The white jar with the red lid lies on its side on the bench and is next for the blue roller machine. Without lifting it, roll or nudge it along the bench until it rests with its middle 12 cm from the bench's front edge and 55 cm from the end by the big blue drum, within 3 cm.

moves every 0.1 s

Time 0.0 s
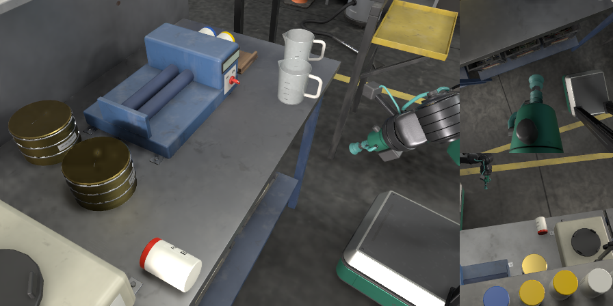C546 R567631381457579543560490579040e607599376

hold
R497501498
R493502495498500500500
R484506488496499500500
R475509482495499499500
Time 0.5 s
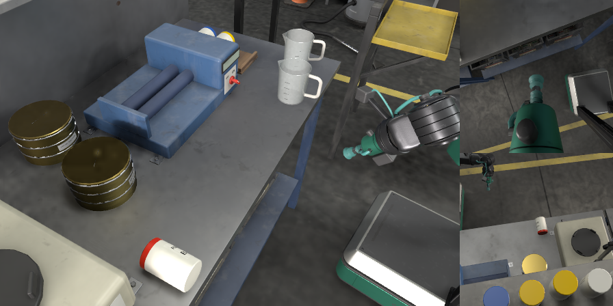C546 R562633378456581540560493580040e604599374

R466513475493498499500
R459516470491498499500
R456517467490498499500
R455517466490498499500
R455517466490498500500
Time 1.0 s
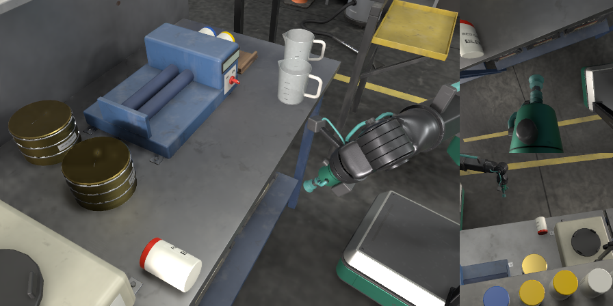C546 R541641362457587525557505582040e584603365

R456516468490498500500
R456516468490497499500
R455517467490497499500
R456517467490498499500
R456517467490498500500
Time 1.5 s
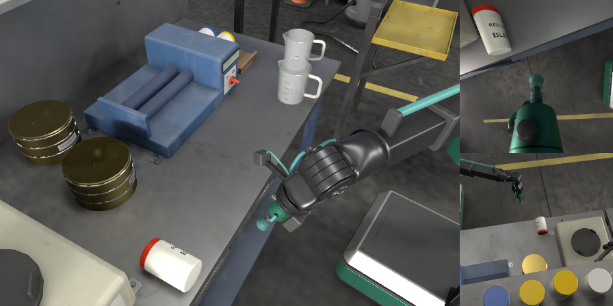C546 R517650345457590508554519582040e561609356

R458515469491498500500
R463513473492498500500
R473510480494498500500
R482507487495499500500
R490503493
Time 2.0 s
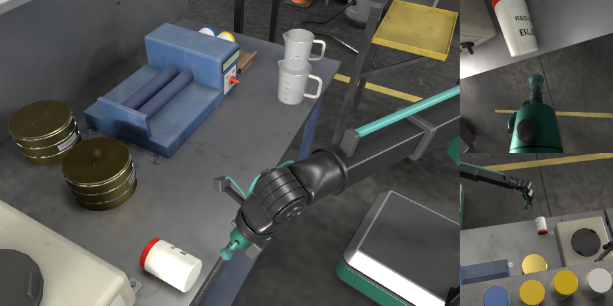C546 R502656334457590496552528581040e544614350

R497501497
hold
hold
R500500500
R498504500
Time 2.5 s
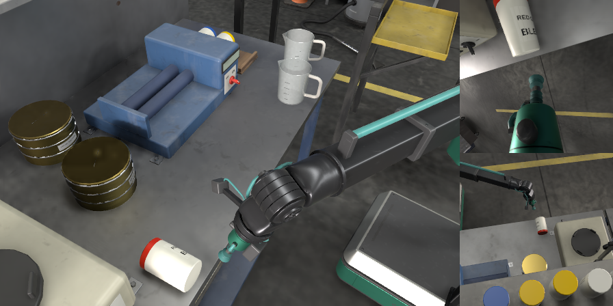C546 R501656334457590496552528581040e543614349

R496510499
R492519499
R490524498
R489525498
R490523499
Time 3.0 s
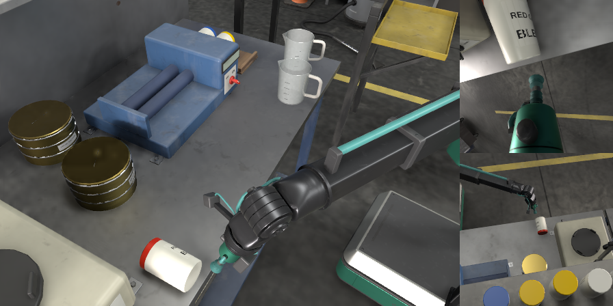C546 R497667333457590496552528581040e540622348

R491521500
R491517502
R490511504
R490505507
R490501509
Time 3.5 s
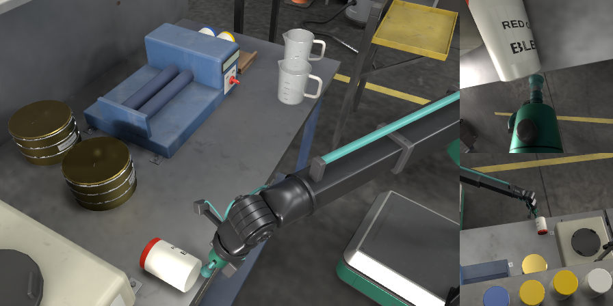C546 R492673335457590496552528581040e535629349

R491500510
R493500509
R495500506
R499500499
R501500491
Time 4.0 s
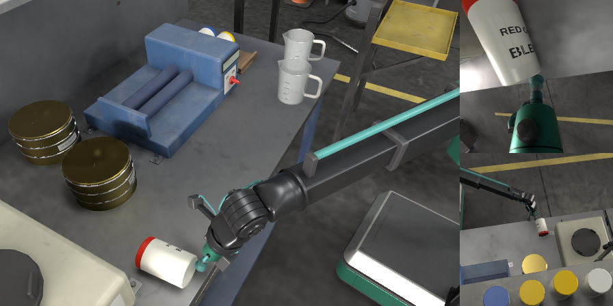C546 R490673337457590496552528581040e532629352

R501500480501500500500
R498500471503500500500
R490500466503500501500
R480500468503501501500
R469499480503501501500
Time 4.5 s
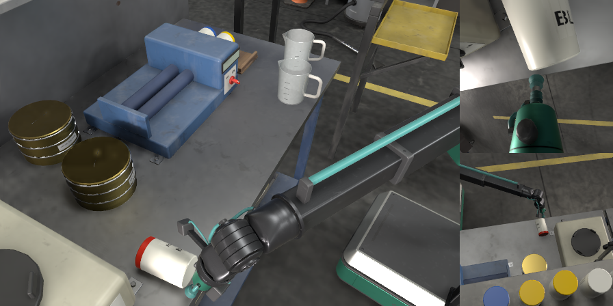C546 R484673323456590500552525582040e528629338

R462498494503501500500
R462498508503501500500
R468498513503501501500
R478498512
R486499509501500501500
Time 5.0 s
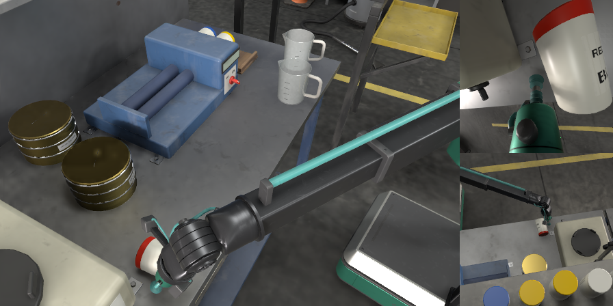C546 R469672326456590505553522582040e512629337

R494499505
hold
hold
hold
R502500504
R504500508
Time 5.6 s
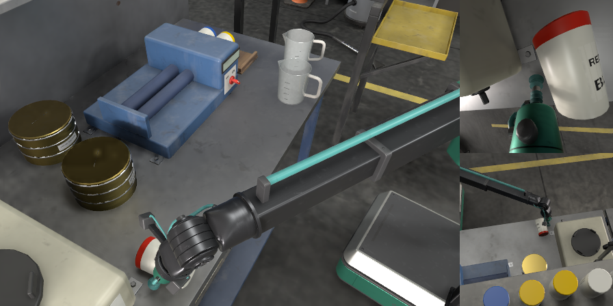C546 R468672328455589505553522582040e511629338

R506500513500500499500
R507500516
R508500520
R509500522
R511500525
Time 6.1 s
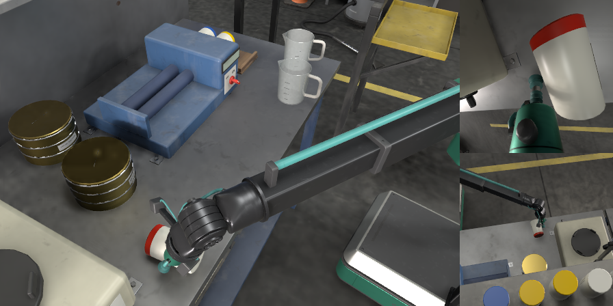C546 R471672336456590505553521582040e514629346

R512500526500500499500
R512500527
R511500527
R511500527
R512500526500500499500
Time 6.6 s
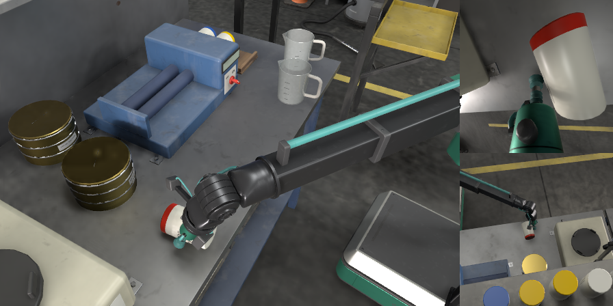C546 R477672350457590505553521582040e521629359

R512500526
R511500527
R511500527
R511499526500500499500
R511499525
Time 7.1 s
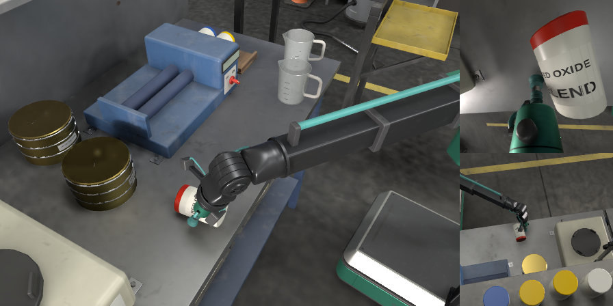C546 R484672365458591505553520582040e527629372

R511500525
R511500524
R510500524500500499500
R510500523
R510500523
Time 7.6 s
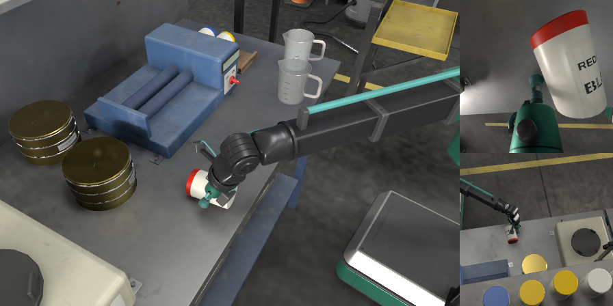C546 R490672377459591505554520582040e532628383

R510500521
R509500522
R509500521501500499500
R509500521
R509500520
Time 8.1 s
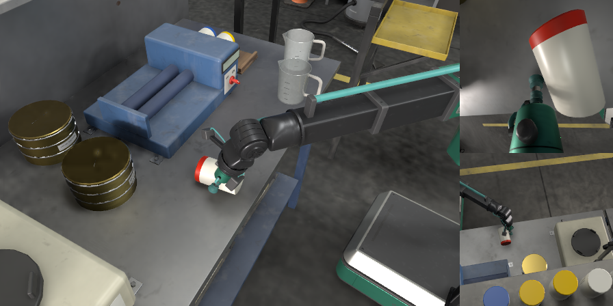C546 R494672387460591505554519582040e537628393

R508500520
R508500519
R508499519500500499500
R508499518
R508500517
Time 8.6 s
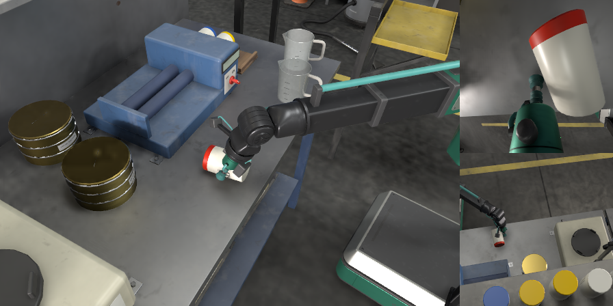C546 R499672398461592505554518582040e541628402

R507500517
R507500517
R507500516
R507500516
R506500516500500499500
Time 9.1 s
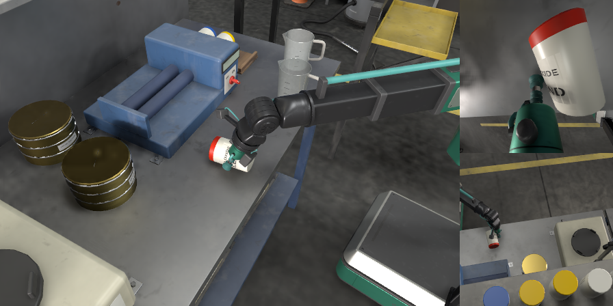C546 R503672406461592505554518582040e545628409

R506500515
R506500513
R507500513
R506500513
R505500513
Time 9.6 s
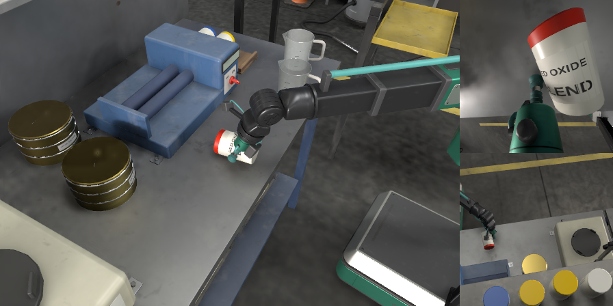C546 R506673413462592505554518582040e549628416

R505500512
R505499511
R505499511500500499500
R504500511
R504500511
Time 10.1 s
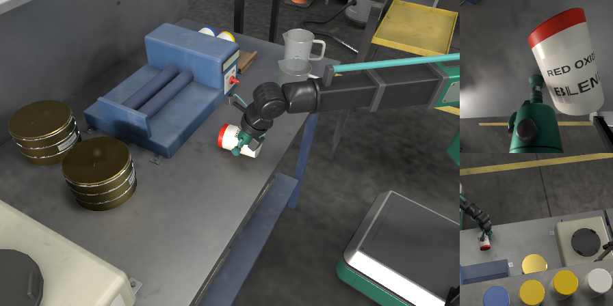C546 R508672419462593505554517582040e551628421

R504500509
R503500505
hold
R500500500
hold
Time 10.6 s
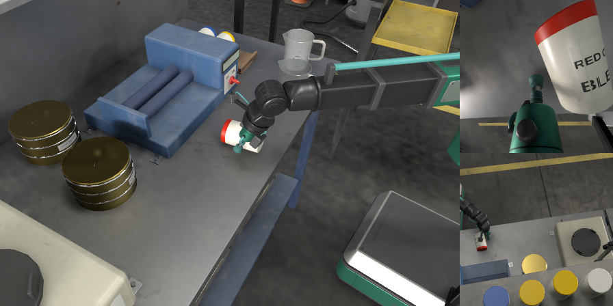C546 R509672421462593505554517582040e552628423

hold
hold
hold
hold
hold
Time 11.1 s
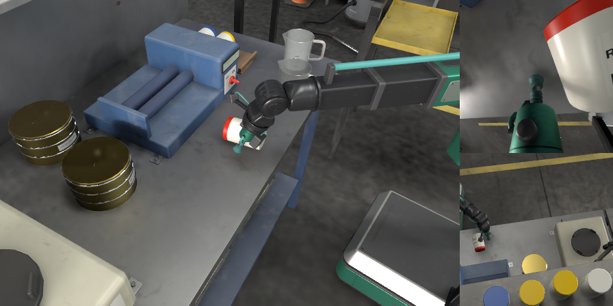C546 R509672421462593505554517582040e552628423

hold
hold
hold
hold
R502496500
R505490500
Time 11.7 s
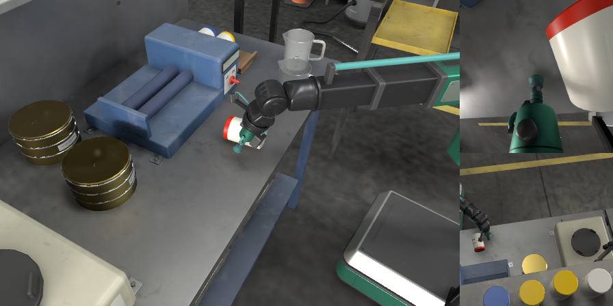C546 R509672421462593505554517582040e552627423

R510482499
R515474498
R520464498
R522459498
R524456498
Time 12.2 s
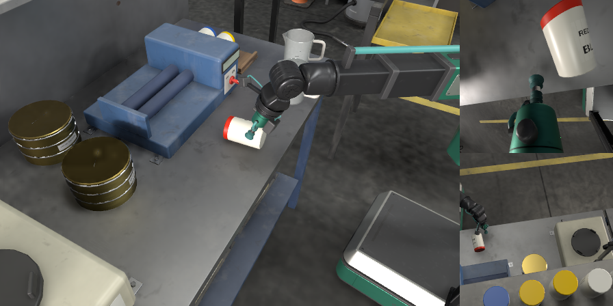C546 R518657420462593505554517582040e560615422

R523457498
R521461498
R517467498
R512478498
R507487499
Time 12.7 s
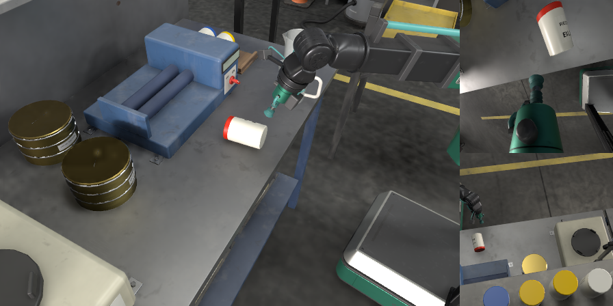C546 R527639418462592505554517582040e569599421

R503494500
hold
R500500500
hold
hold
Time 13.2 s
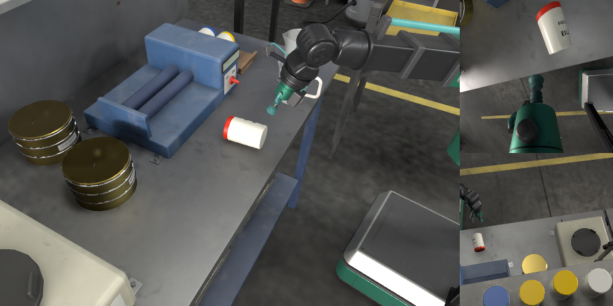C546 R528637418462593505554517582040e570598421

hold
hold
hold
hold
hold
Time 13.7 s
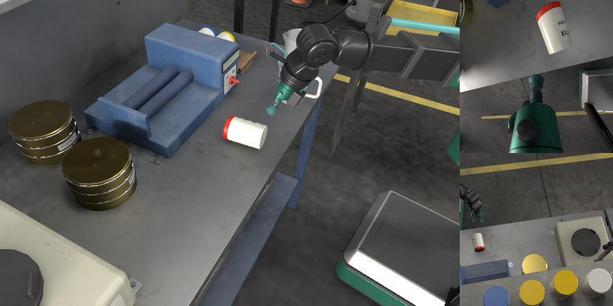C546 R528637418462593505554517582040e570598421

done
